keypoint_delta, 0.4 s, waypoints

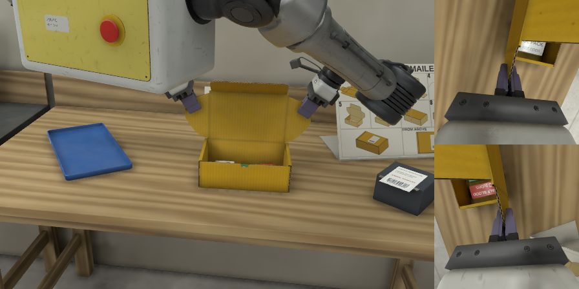R 255 426 1198, -50 86 10, 11 -5 99, 3. L -57 428 1224, 50 86 3, -3 5 -100, 3. Base. Camera 608, 1 41 91, 100 -2 0

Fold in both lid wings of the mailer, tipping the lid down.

R478508445513496567529496552 L510505444499496565482496553 B500500500
